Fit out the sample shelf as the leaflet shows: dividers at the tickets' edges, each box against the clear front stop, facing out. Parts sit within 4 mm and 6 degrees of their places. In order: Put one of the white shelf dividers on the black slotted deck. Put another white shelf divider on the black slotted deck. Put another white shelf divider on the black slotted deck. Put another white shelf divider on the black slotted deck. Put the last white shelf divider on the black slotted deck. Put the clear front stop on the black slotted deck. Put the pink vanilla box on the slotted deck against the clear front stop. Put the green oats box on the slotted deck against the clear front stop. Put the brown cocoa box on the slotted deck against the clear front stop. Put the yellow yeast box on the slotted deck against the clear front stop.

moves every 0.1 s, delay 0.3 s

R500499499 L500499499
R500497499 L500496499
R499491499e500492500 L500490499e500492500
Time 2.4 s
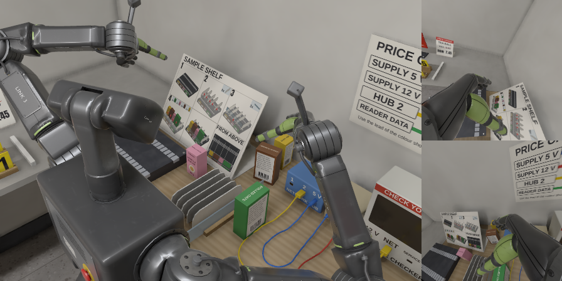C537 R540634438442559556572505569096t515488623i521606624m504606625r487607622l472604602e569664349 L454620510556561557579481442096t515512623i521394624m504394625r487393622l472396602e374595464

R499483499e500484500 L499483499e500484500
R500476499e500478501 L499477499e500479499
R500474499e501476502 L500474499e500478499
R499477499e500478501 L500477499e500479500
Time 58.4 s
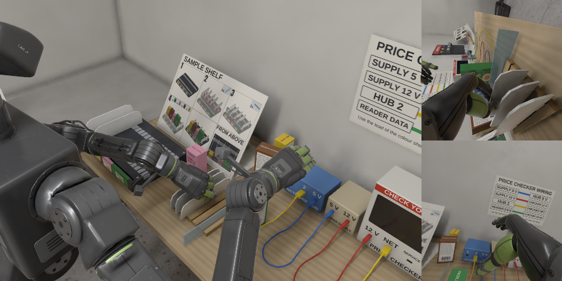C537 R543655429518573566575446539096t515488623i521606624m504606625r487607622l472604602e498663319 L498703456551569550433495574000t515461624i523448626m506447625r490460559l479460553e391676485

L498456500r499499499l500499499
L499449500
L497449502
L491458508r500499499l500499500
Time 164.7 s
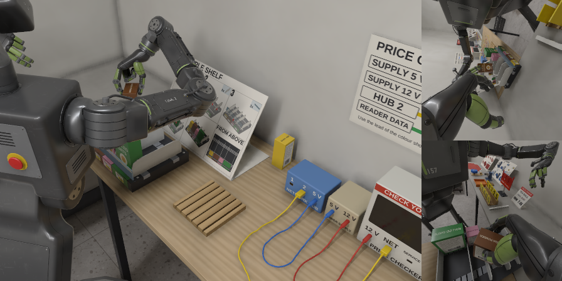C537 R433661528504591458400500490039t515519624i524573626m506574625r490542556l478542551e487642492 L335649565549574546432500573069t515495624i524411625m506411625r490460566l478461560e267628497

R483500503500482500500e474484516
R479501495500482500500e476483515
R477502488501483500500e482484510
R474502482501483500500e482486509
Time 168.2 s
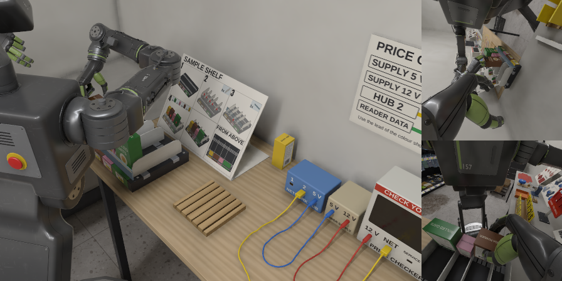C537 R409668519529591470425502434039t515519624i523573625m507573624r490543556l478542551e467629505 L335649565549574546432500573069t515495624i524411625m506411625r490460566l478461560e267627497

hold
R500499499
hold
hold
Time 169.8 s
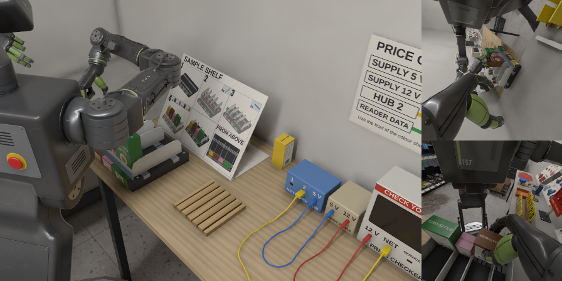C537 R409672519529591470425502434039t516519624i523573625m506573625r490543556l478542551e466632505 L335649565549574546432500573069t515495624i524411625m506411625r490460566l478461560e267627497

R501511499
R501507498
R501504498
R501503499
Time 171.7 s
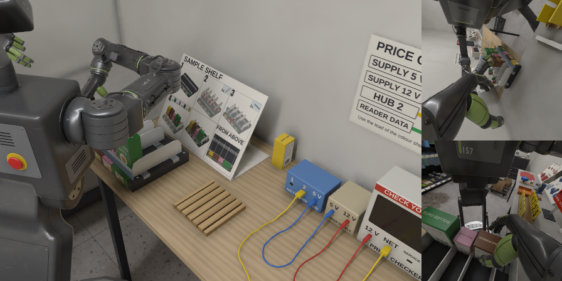C537 R409677519529591470426502433064t516507625i524586626m507586625r490542560l479539555e467633504 L335649565549574546432500573069t515495624i524411625m506411625r490460566l478461560e267628497

R543488488510514500500r500500502e551491471
R546491486510515500500l501500502e551493465
R546490486510515500500
R546493484510515500500
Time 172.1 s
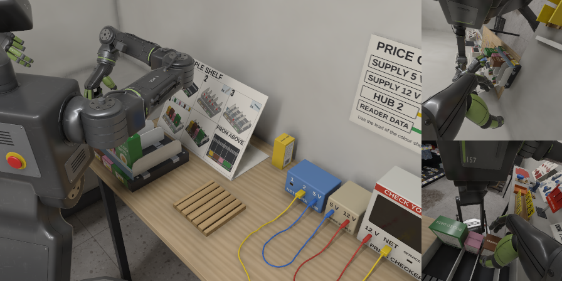C537 R420669517526593476418508444064t515507625i524586626m507586625r490541565l478539557e486627495 L335649565549574545432500573069t515495624i524411625m506411625r490460566l478461560e268628497

R546496482511514500500l500500501
R546498480511514500500
R547501478510515500500e533498438
R547502477510515500500
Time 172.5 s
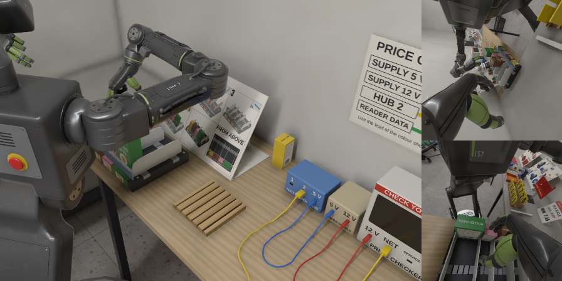C537 R441666510522597486407516466064t515507625i524586626m507586625r490540566l479539559e506625475 L335649565549574546432500573069t515495624i524411625m506411625r490460566l478461560e267628497

R546502476510514500500
R547502476511514500500
R546502477511515500500
R546502477510515500500
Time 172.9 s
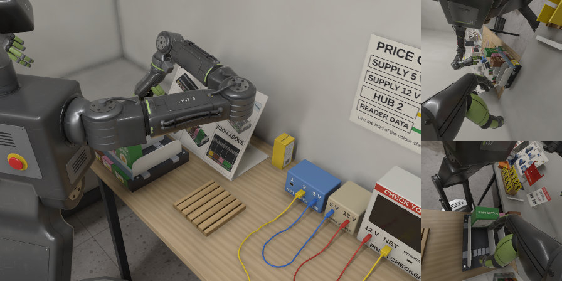C537 R461666501520598497402520491064t515507625i524586626m507586625r490540566l479539559e519625445 L335649565549574546432500573069t515495624i524411625m506411625r490460566l478461560e268628497

R546502477510515500500
R546502477511515499500
R546502477511514499500e482497441
R546503478510514500500e480501449
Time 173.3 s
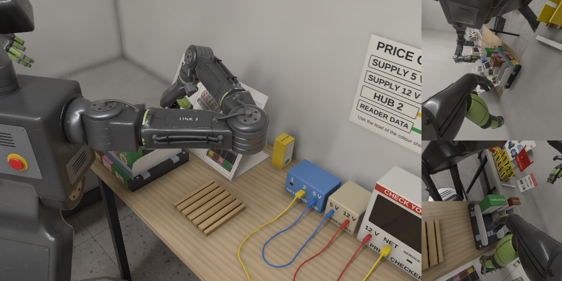C537 R482667491521597509403519517064t515507625i524586626m507586625r490540566l479539559e518624413 L335649565549574546432500573069t515495624i524411625m506411625r490460566l478461560e268628497

R545504480510515500500e479502457
R545504481511515500500e478502461
R545503480511515499500e479505467
R544503481510515499500
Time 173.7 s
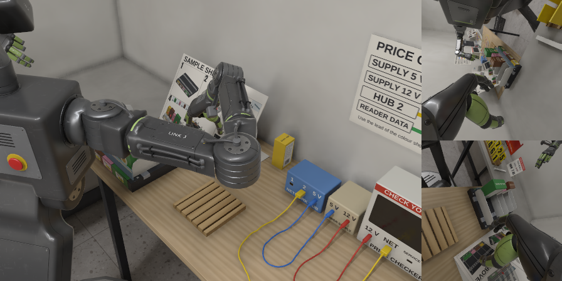C537 R502669482524595520410515541064t515507625i524586626m507586625r490540566l479539559e509624390 L335649565549574546432500573069t515495624i524411625m506411625r490460566l478461560e268628497

R544504482510514500500
R544506488509512500500
R544507498508510499500
R543509511505507499500
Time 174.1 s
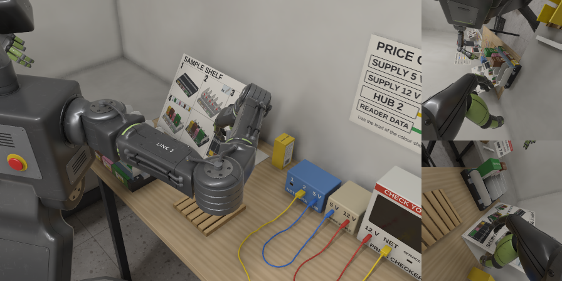C537 R522671474530591529422506562064t515507625i524586626m507586625r490540566l479539559e501627378 L335649565549574546432500573069t515495624i524411625m506411625r490460566l478461560e268628497

R541511523
R538511530
R534511534
R528510535
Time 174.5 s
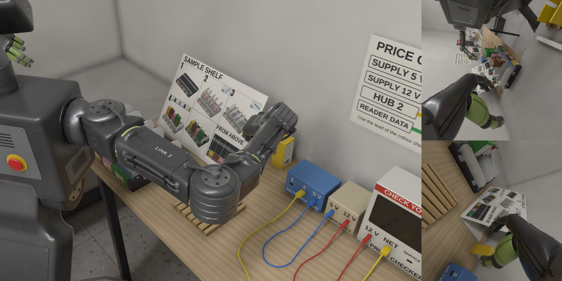C537 R542675475535588533431500572064t515507625i524586626m507586625r490540566l479539559e506629384 L335648564549574546432500573069t515495624i524411625m506411625r490460566l478461560e268628497

R523509535
R518508533
R513507530
R506507524
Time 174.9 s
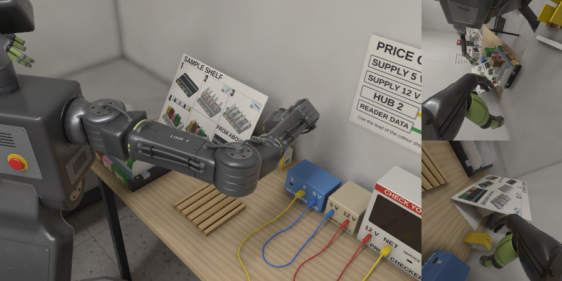C537 R557680489534588533431500572064t515507625i524586626m507586625r490540566l479539559e515628403 L336649565549574546432500573069t515495624i524411625m506411625r490460566l478461560e268628497

R501506519
R499504512
R499501508
hold
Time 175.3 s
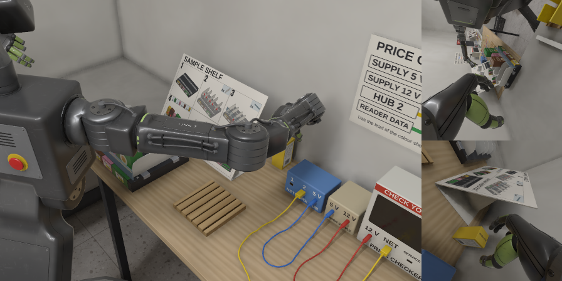C537 R562684502535588533431500572064t515507625i524586626m507586625r490540566l479539559e519627415 L335649565549574546432500573069t515495624i524411625m506411625r490460566l478461560e268628497

R499499500
hold
hold
hold
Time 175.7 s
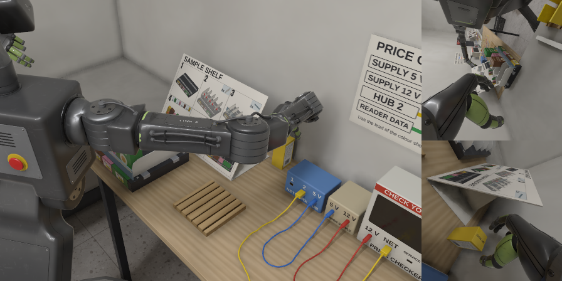C537 R562685505535588533431500572064t515507625i524586626m507586625r490540566l479539559e519627418 L335649565549574546432500573069t515495624i524411625m506411625r490460566l478461560e268628497

hold
R498498499
R497498500
R498498500
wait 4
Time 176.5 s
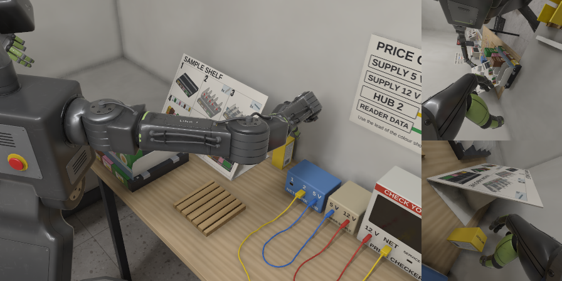C537 R562685505535588533431500572064t515507625i524586626m507586625r490540566l479539559e519627417 L335649565549574546432500573069t515495624i524411625m506411625r490460566l478461560e268628497

hold
R498502498
R498506498
R498511498
R498515498t500504500i500496500m500496501
R498517498501499500500
R499517499t499500500i500501500m499500500
R499513499500500500500t500505500i500498500m499497500
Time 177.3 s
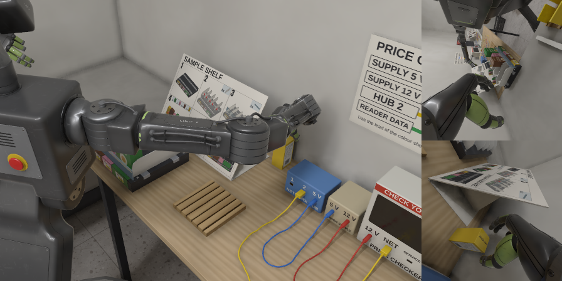C537 R561689505535588533431500572064t515507625i524586626m507586625r490540566l479539559e519627418 L335649565549574546432500573069t515495624i524411625m506411625r490460566l478461560e268628497

R499508499t500502500i500499500m500499500
R499503499t500506500i500496500m500496500r500500499
Rt500499500i500499500m501500500r500499500
Rt500499500m500501500r500500501
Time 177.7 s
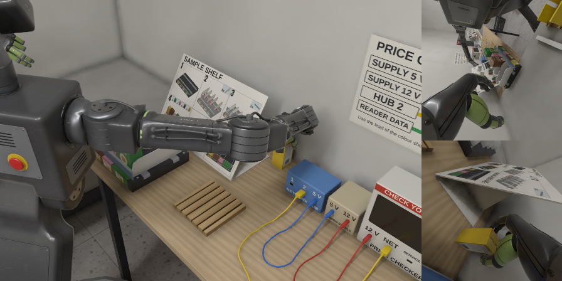C537 R561696505535587534430500572057t515511625i524584626m506583625r490540566l479539559e519627420 L335649565549574546432500573069t515495624i524411625m506411625r490460566l478461560e268628497

Rt500504500i500495500m500495500r500500501
Rt500504500
Rt500504500i500495500
Rt500504500i500494500m500495500
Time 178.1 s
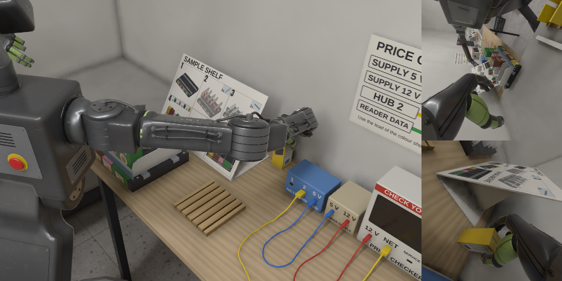C537 R561697505535587534430500572054t515512625i524581626m506581626r490540566l479539559e519628420 L335649565549574546432500573069t515495624i524411625m506411625r490460566l478461560e268628497

Rt500504500i500494500m500495500
Rt500504500i500494500m500495500
Rt500503499i500497499m500498499
Rt501511498i499495498m500496498r500500498l500500499
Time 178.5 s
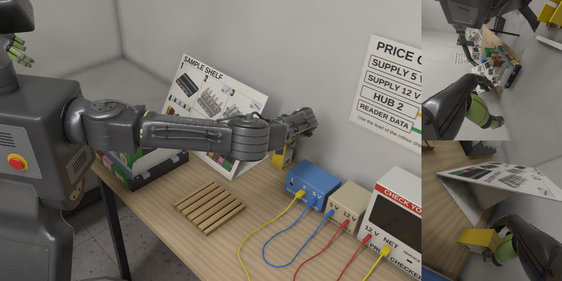C537 R561697505535587534430500572043t515517625i524574626m506574626r490540566l479539559e519628420 L335649565549574546432500573069t515495624i524411625m506411625r490460566l478461560e268628497

Rt501519496i499492498m500493497r500500497l501500497
Rt501521496i499491498m500492498
Ri499490498r500500497
Rm499491498r500500497l501501498
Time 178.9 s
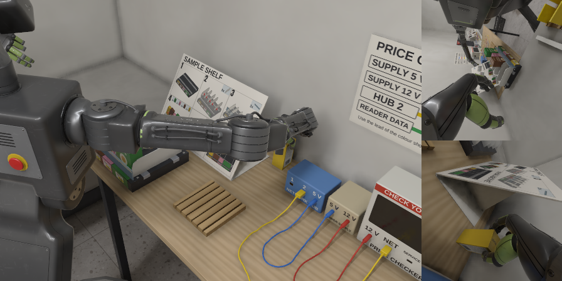C537 R561697505535587534430500572040t515518624i524573625m506573625r490540565l478539558e519628420 L335649565549574546432500573069t515495624i524411625m506411625r490460566l478461560e268628497

R499494498l501500498
R498489496r500500497l500500498
R496484488500500499500r500500497l500500498
R493480479
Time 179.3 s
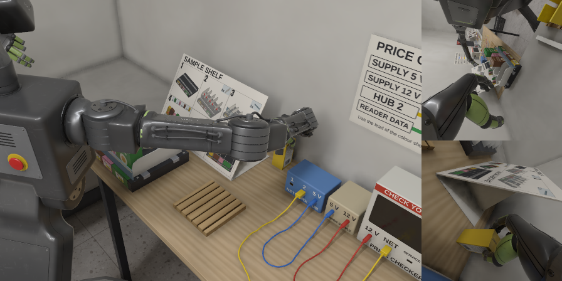C537 R561696505535588534430500572039t515519624i524573625m506573625r490540562l479540555e519627419 L335649565549574546432500573069t515495624i524411625m506411625r490460566l478461560e268628497

R487480470499501499500r500501497l500501498
R480483464499501499500e486504456
R473484461e483505454
R468484463r500501499l500501499e480503456
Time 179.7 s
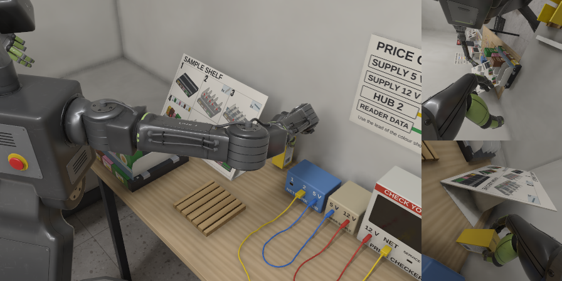C537 R558689496536587533431502572039t515519624i524573625m506573625r490540559l479540553e517627408 L335649565549574546432500573069t515495624i524411625m506411625r490460566l478461560e268628497

R464483465500499500500
R461483468
R459481471500498500500r499501499l500501499
R458480474500496501500
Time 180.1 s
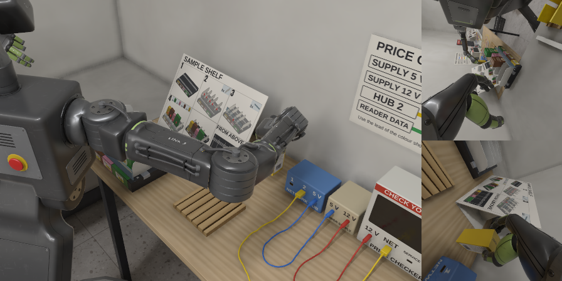C537 R545682480537587533431502572039t515519624i524573625m506573625r490541557l478541552e508628387 L335648565549574546432500573069t515495624i524411625m506411625r490460566l478461560e268628497

R457480478499496501500
R456481482499495501500
R456484492500492501500
R455487504500490501500
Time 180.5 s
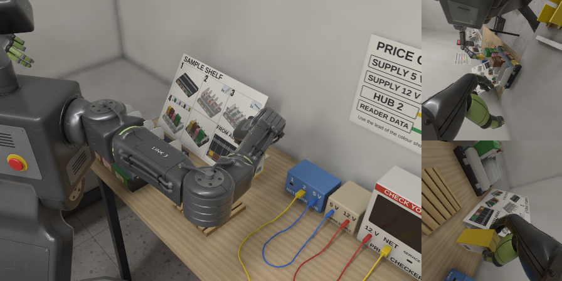C537 R526674469536587534428503569039t515519624i524573625m506573625r490542556l478542551e496626373 L335649565549574546432500573069t515495624i524411625m506411625r490460566l478461560e268628498

R455491515500487501500
R454494522500486501500
R455494524500486500500
R454494524500485500500
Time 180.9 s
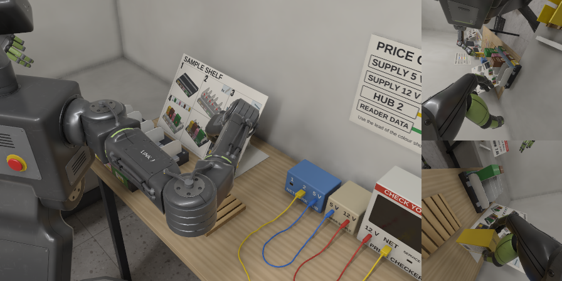C537 R506668470531587539419503558039t515519624i524573625m506573625r490542556l478542551e492625370 L335648564549574546432500573069t515495624i524411625m506411625r490460566l478461560e268628498

R455494524500485501500
R456494524500486501500
R458495526501486500500
R459496530501486500500
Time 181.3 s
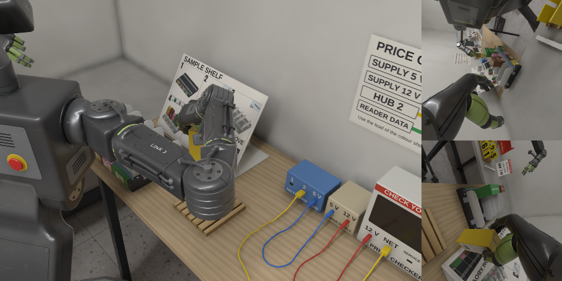C537 R486666481521587544408503539039t515519624i524573625m506573625r490542556l478542551e502623380 L335649565549574546432500573069t515495624i524411625m506411625r490460566l478461560e268628498

R461498533500486501500
R462499535500486501500
R462499535501486500500
R462499534501486500500
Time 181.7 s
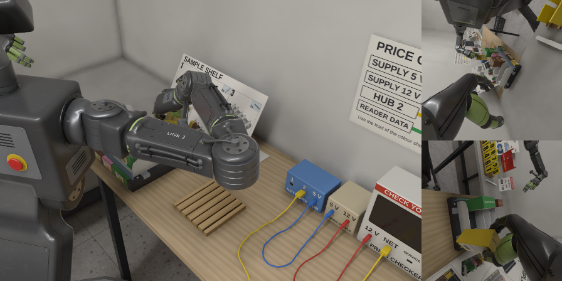C537 R467665495511587547402503518039t515519624i524573625m506573625r490542556l478542551e515623403 L335649565549574546432500573069t515495624i524411625m506411625r490460566l478461560e268628497

R463499534501486500500e503504569
R462498534501486500500e496501567
R462498535501486500500e489501567
R463499534500486500500
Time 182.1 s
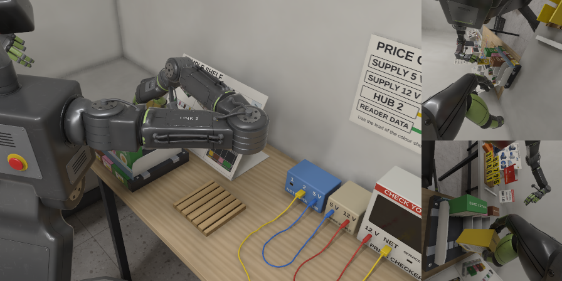C537 R451665511501587549400503497039t515519624i524573625m506573625r490542556l478542551e520626434 L335649565549574546432500573069t515495624i524411625m506411625r490460566l478461560e268628497

R463499534500486500500
R463499534501486500500
R463499534501486500500
R463498533501486501500e467503548
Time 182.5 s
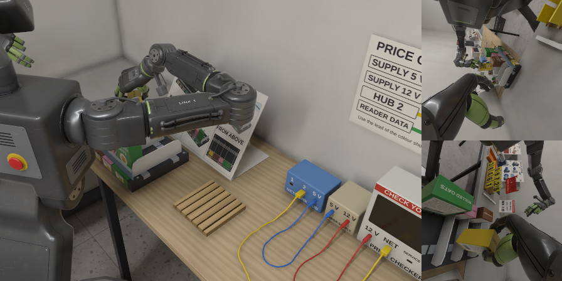C537 R433665528490588547403503475039t515519624i524573625m506573625r490542556l478542551e513628462 L335649565549574546432500573069t515495624i524411625m506411625r490460566l478461560e268628497

R462499525501486501500e466502542
R463501513501485500500e467502535
R462503497500484500500e473504526
R464503484501486500500
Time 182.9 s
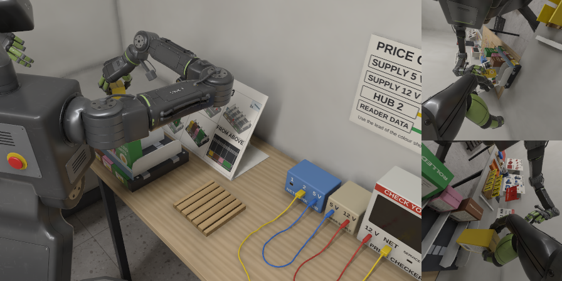C537 R416665542480587544411502455039t515519624i524573625m506573625r490542556l478542551e499629483 L335649565549574546432500573069t515495624i524411625m506411625r490460566l478461560e267627497

R470503479501489500500
R478501481501493500500
R487502486500497500500
R494501492
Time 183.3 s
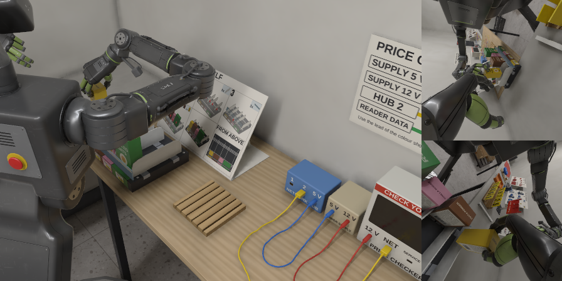C537 R400667538471587539423503437039t515519624i524573625m506573625r490542556l478542551e489631493 L335649565549574546432500573069t515495624i524411625m506411625r490460566l478461560e267628497

R498500496
hold
R501499498
hold
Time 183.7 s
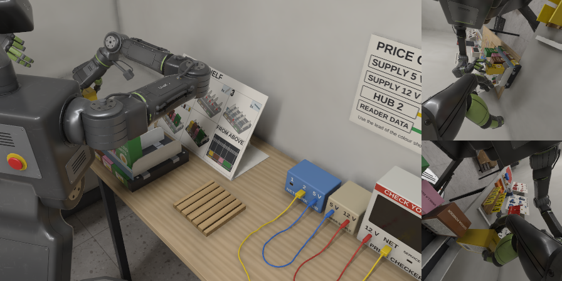C537 R396668535470587539424503435039t515519624i524573625m506573625r490542556l478542551e488631494 L335649565549574546432500573069t515495624i524411625m506411625r490460566l478461560e268628497

hold
hold
R502499498
R503499498
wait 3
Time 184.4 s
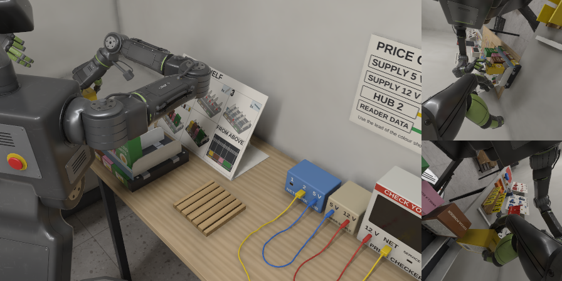C537 R396668534470587538424503435039t515519624i524573625m506573625r490542556l478542551e488631493 L335649565549574546432500573069t515495624i524411625m506411625r490460566l478461560e268628497

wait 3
R502499498
R503500496
R504501494500499501500
R505503494
R505504495501499501500
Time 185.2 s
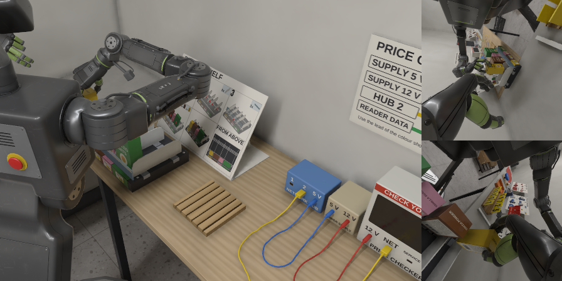C537 R397668534470587538424503435039t515519624i524573625m506573625r490542556l478542551e489631493 L335649565549574546432500573069t515495624i524411625m506411625r490460566l478461560e268628497

R504506495
R502507496500500501500
R501508498
R501506499
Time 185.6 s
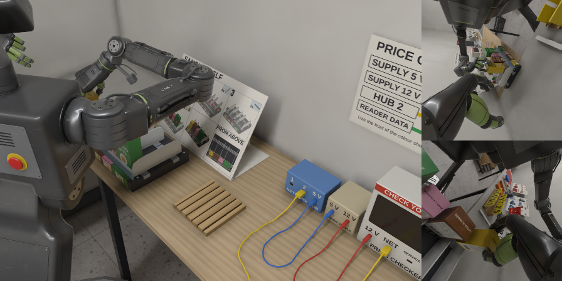C537 R398671532468587539425502434039t515519624i524573625m506573625r490542556l478542551e491634491 L335649565549574546432500573069t515495624i524411625m506411625r490460566l478461560e268628497

R501503499
R501501499
hold
hold
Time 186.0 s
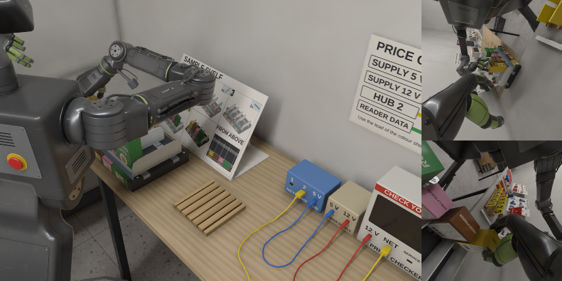C537 R398674532468587538425502434039t515519624i524573625m506573625r490542556l478542551e491635491 L335649565549574546432500573069t515495624i524411625m506411625r490460566l478461560e268628497

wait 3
R501503498e500499500
R501509498e498501501
R501515499
R501519499
